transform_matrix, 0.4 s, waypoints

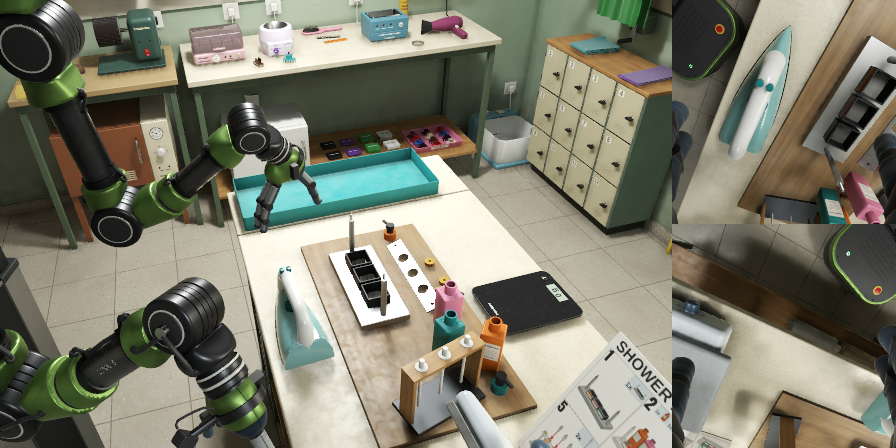R 468 -291 295, 0 0 -100, -76 64 0, 126, tips 0 -75 146, 12 74 147, -12 74 147. L 469 288 294, 0 0 -100, 77 64 0, 126, tips 0 75 145, 12 -74 147, -12 -74 147. Base. Camera 628 -725 1006, -5 80 -59, 100 3 -3
right matrix: -0.644 -0.765 0.003 0.468 -0.765 0.644 0.002 -0.291 -0.004 -0.001 -1.000 0.295; gripper: 0.126; thumb: 0.000 -0.075 0.146; index: 0.012 0.074 0.147; middle: -0.012 0.074 0.147
left matrix: -0.642 0.766 0.004 0.469 0.766 0.642 -0.002 0.288 -0.003 0.002 -1.000 0.294; gripper: 0.126; thumb: 0.000 0.075 0.145; index: 0.012 -0.074 0.147; middle: -0.012 -0.074 0.147
base: 0.000 0.000 0.000

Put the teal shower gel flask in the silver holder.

right matrix: -0.644 -0.765 0.005 0.466 -0.765 0.644 0.005 -0.295 -0.007 -0.001 -1.000 0.295
left matrix: -0.642 0.766 0.005 0.467 0.766 0.642 0.001 0.285 -0.002 0.005 -1.000 0.296
base: 0.013 0.013 0.037
